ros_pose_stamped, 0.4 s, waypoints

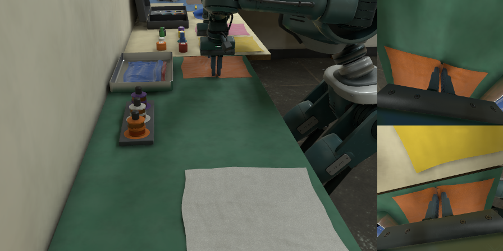R 333 -312 15, 0 18 -98, -100 0 0, 9. L 337 -108 15, 0 -17 -99, 100 1 0, 7. Base. Camera 478 1162 449, -3 -89 -45, -100 4 -1
right_pose: {position: {x: 0.3326, y: -0.3117, z: 0.0147}, orientation: {x: -0.705, y: 0.704, z: 0.064, w: 0.062}}
right_gripper: {position: 0.0086}
left_pose: {position: {x: 0.3374, y: -0.1084, z: 0.0146}, orientation: {x: 0.701, y: 0.708, z: -0.060, w: 0.061}}
left_gripper: {position: 0.0067}
base: {forward: 0.0000, left: 0.0000, turn_left: 0.000}

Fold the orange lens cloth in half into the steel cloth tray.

right_pose: {position: {x: 0.3264, y: -0.3127, z: 0.0127}, orientation: {x: -0.704, y: 0.704, z: 0.065, w: 0.061}}
right_gripper: {position: 0.0073}
left_pose: {position: {x: 0.3320, y: -0.1084, z: 0.0126}, orientation: {x: 0.701, y: 0.708, z: -0.063, w: 0.059}}
left_gripper: {position: 0.0070}
base: {forward: 0.0000, left: 0.0001, turn_left: 0.000}
